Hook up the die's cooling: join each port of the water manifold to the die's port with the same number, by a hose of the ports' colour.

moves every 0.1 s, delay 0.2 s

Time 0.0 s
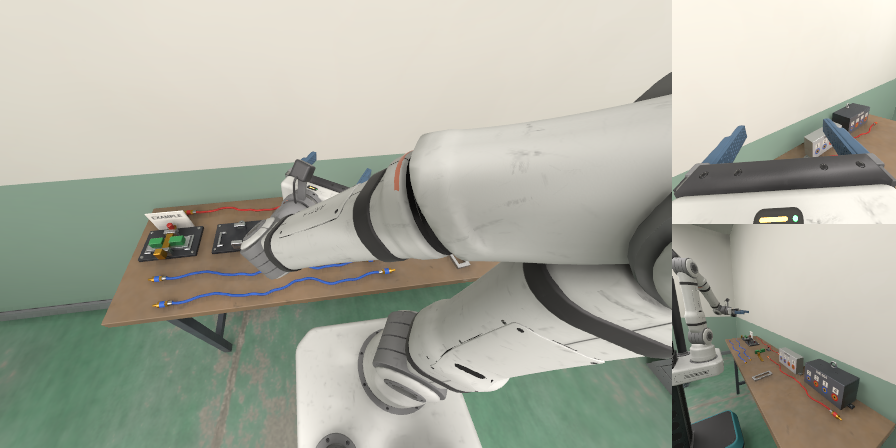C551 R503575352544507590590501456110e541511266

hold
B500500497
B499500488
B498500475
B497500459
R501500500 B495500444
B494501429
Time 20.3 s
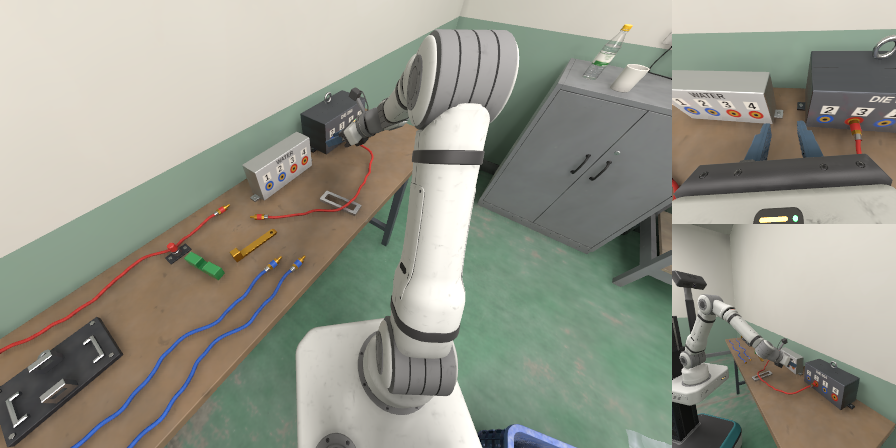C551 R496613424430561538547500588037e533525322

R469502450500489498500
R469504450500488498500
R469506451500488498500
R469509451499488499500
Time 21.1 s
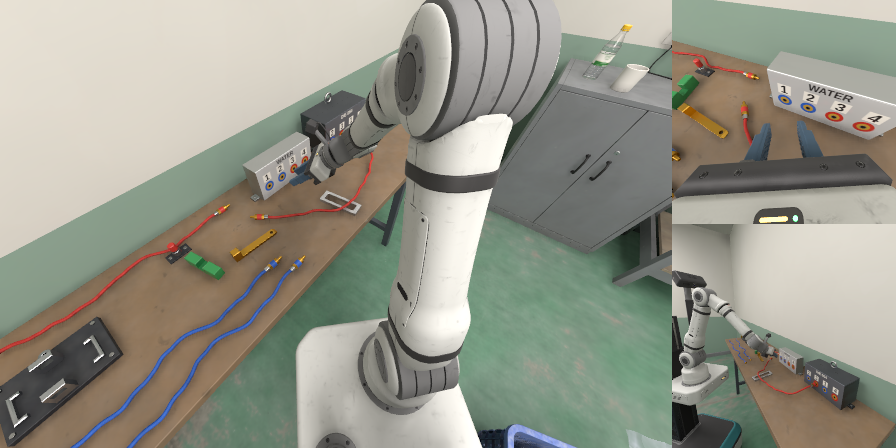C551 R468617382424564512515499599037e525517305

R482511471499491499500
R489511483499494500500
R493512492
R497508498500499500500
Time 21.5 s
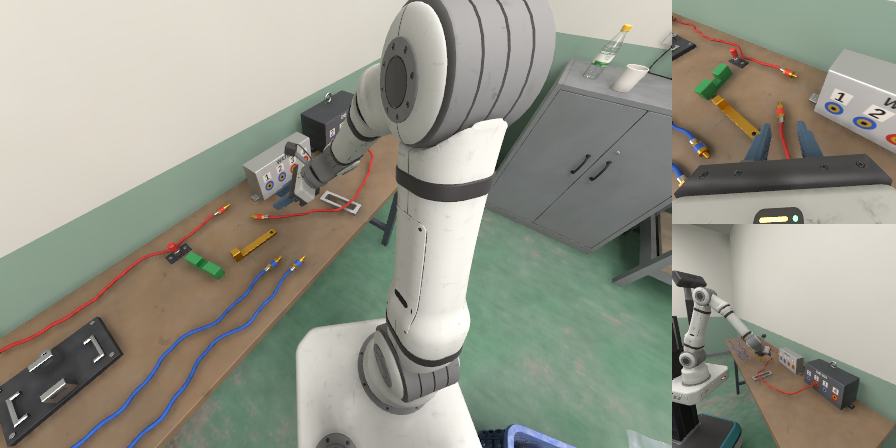C551 R459622367425566500500500600037e521517304

R499503500
hold
hold
hold
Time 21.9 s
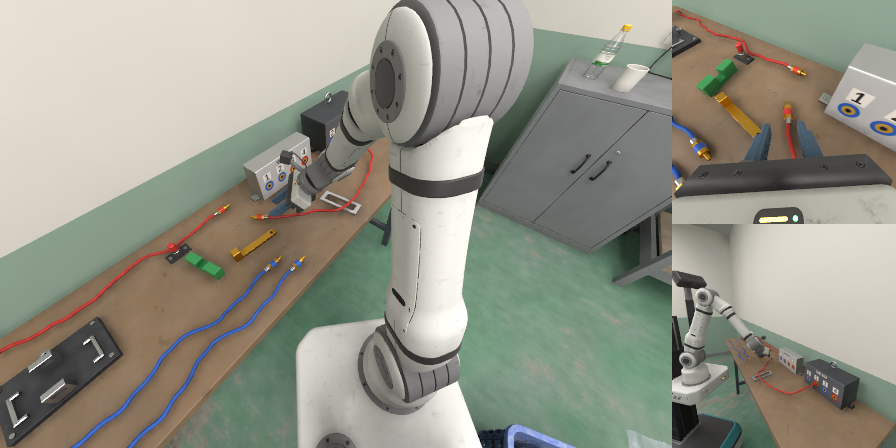C551 R457625366424565499499500600037e521518306

R490504501
R480509502
R473513502
R474513503
R481511502
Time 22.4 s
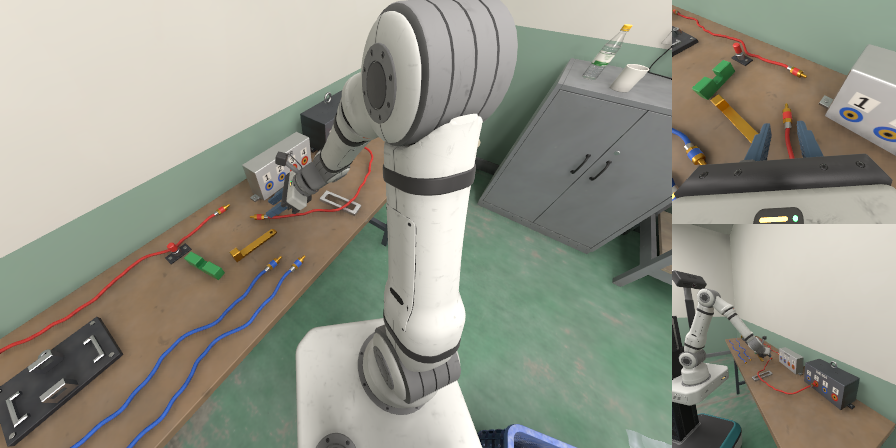C551 R452628367424566499499500600037e517520309

R488510501499500500497
R493509500
R495510500
R497511500
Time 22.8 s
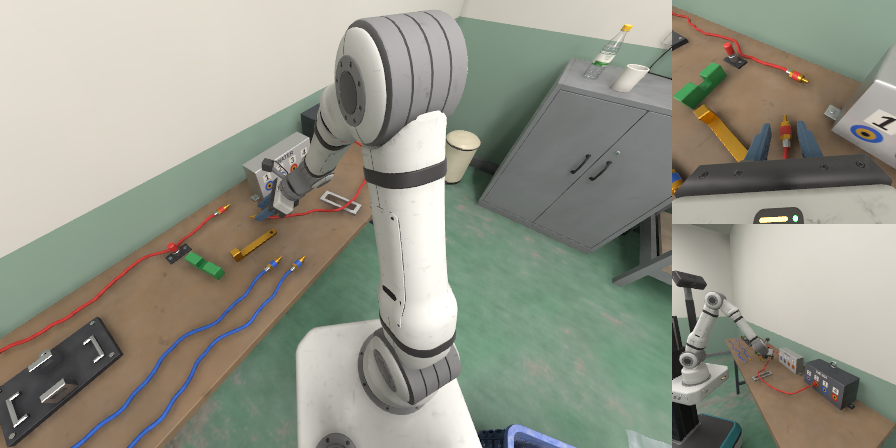C551 R444633368425566498499501600037e512522314

R498510500
hold
R500502500
R500500500501500500497
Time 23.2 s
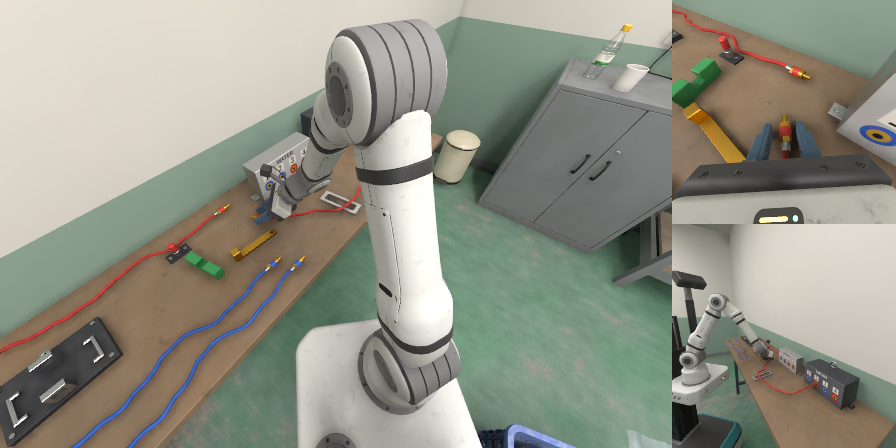C551 R443637367424566498499501600034e511524316

R500500500500500500466
R500500500500500500500
hold
hold
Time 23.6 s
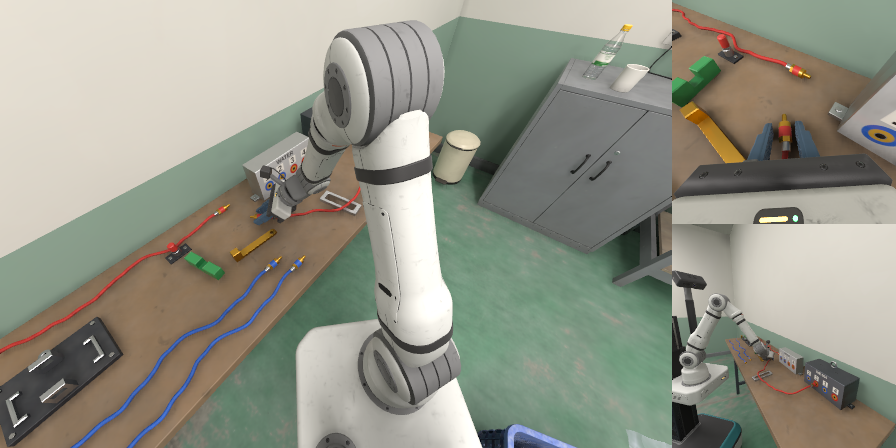C551 R443637368424565499499501600018e511524316

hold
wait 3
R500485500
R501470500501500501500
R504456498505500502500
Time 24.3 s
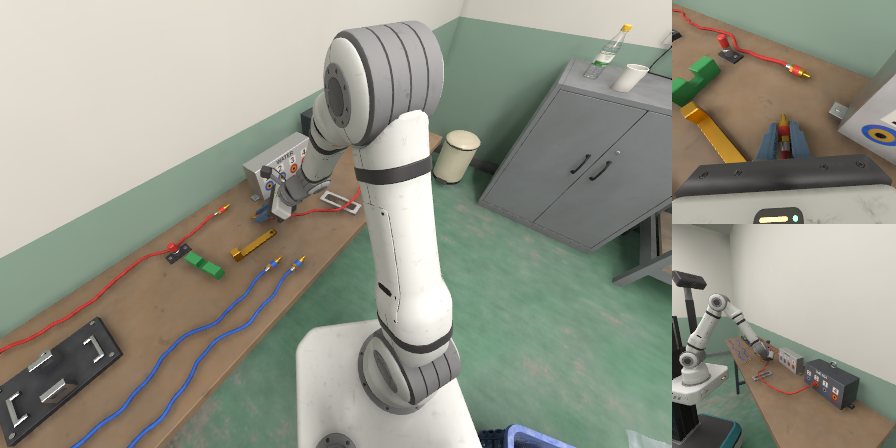C551 R443637367424566499499501600017e511523315

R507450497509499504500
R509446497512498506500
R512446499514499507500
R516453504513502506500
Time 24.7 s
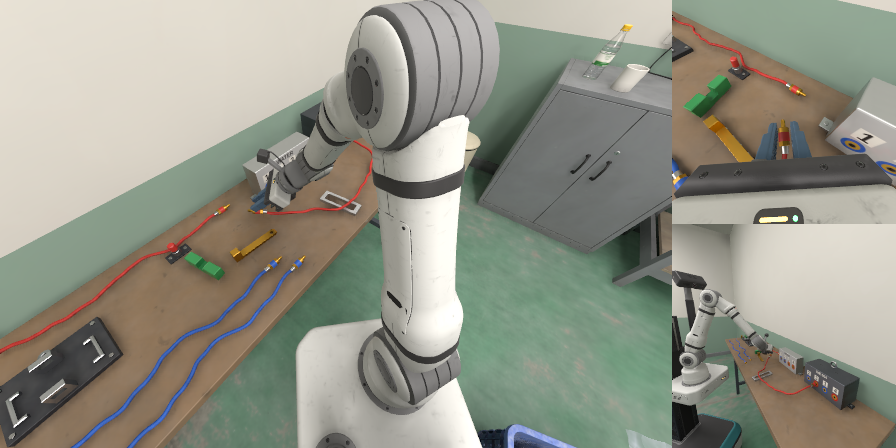C551 R445618367422562504498491600011e519516300

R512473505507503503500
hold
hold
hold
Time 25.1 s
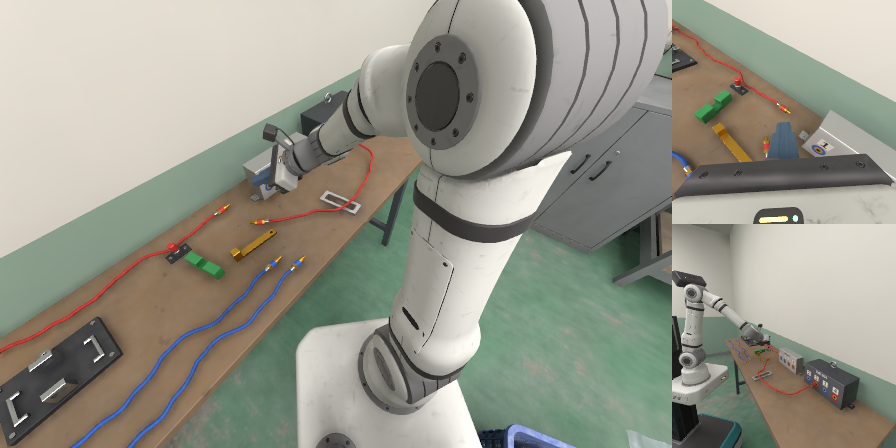C551 R450602368418556514501476597000e524513290

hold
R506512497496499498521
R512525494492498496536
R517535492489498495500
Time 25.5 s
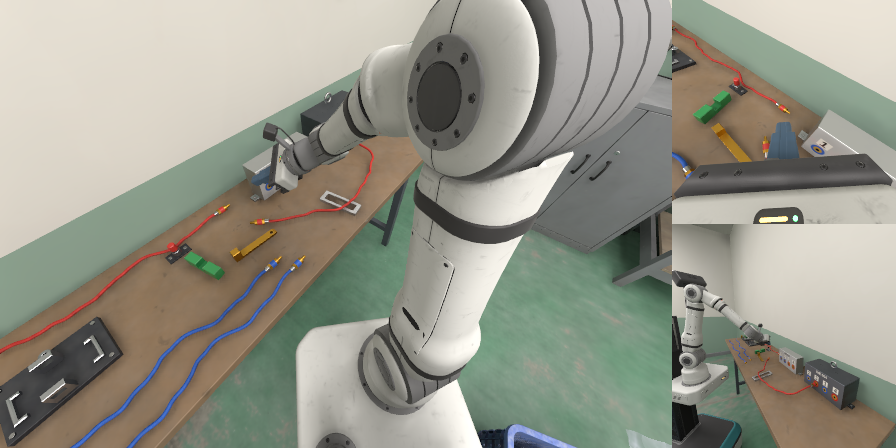C551 R450603368419556514501477597000e524513291

R519538491487498494500
R516533492489498495500
R510525494492498496500
R504518496496499497500
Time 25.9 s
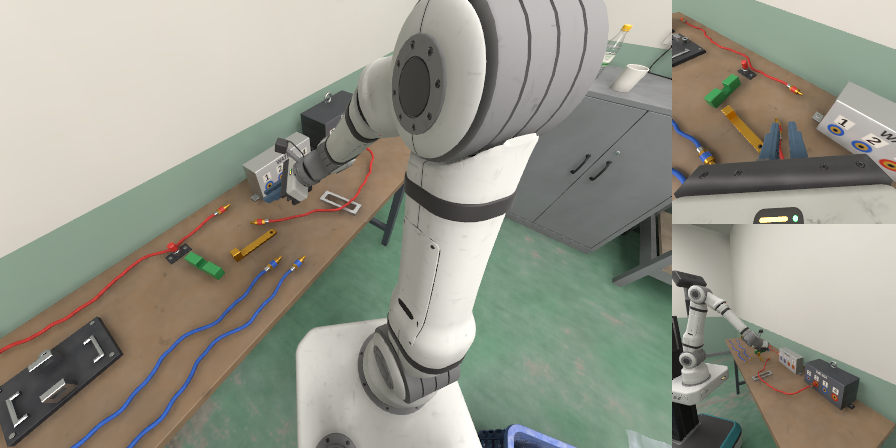C551 R458619364423564500496496600025e523516300

R501514499
R499508499
R500502500499500500500
R500500500
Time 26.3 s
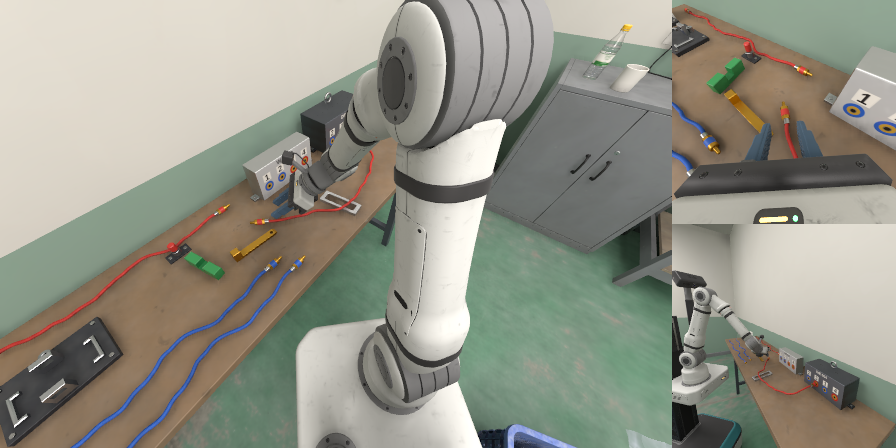C551 R459625363425566497495499600036e521517304

R500500500
hold
hold
hold
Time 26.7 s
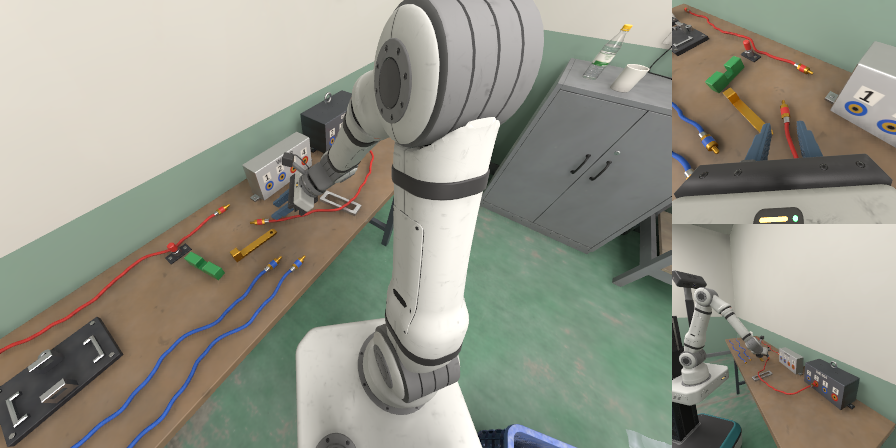C551 R459625363425566496495500600036e521517304

R490504500500498500500
R479509499500496500500
R472513499500495500500
R473513499501495500500
R480512499501496500500
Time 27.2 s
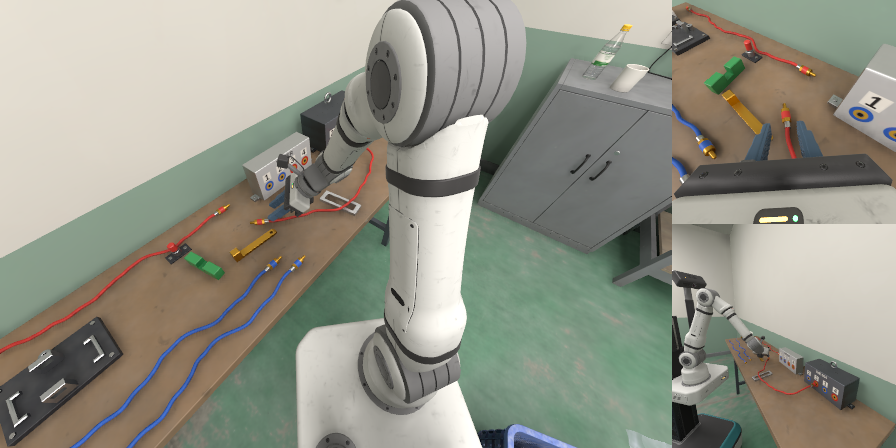C551 R453628363425566493492500600036e517519309

R487510499500498500497
R493510499
R495510500500500500496
R497510500
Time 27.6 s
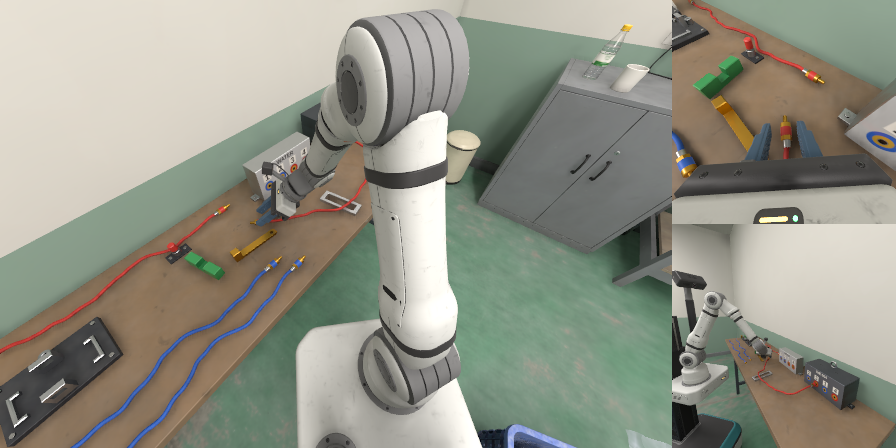C551 R445633362425566490487500599036e513522313

R498509500
R499506499
hold
R500500500
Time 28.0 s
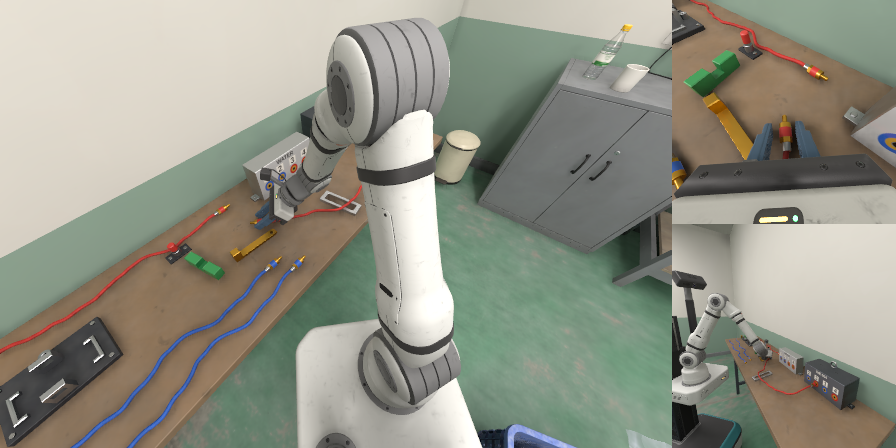C551 R444637362425566490487500599032e511524316

R500500500500500500468
hold
hold
hold
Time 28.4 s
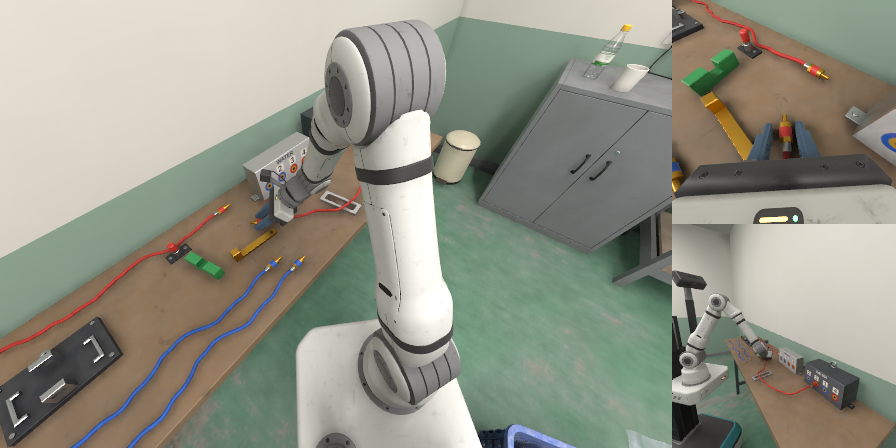C551 R444637362425566490487500599025e511524316

hold
hold
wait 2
R500485500
R501469501501500501500
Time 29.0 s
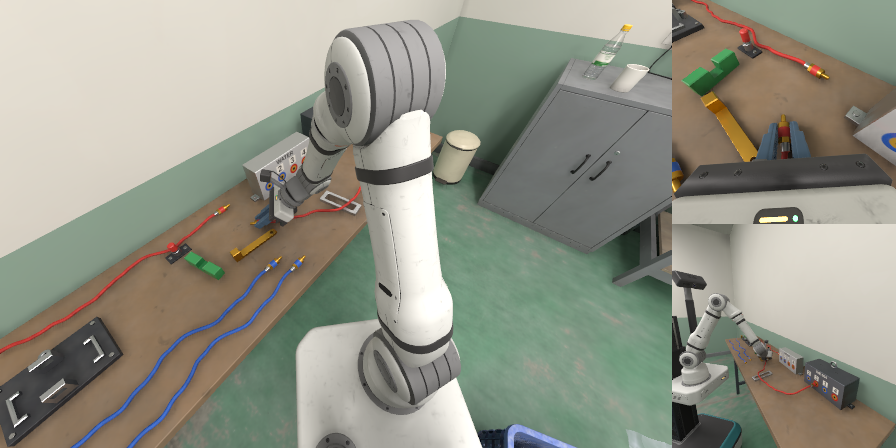C551 R444637362425566490487500599017e511524316

R505456503505500503500
R509451506509500504500
R513447508513499505500
R515445509515500506500
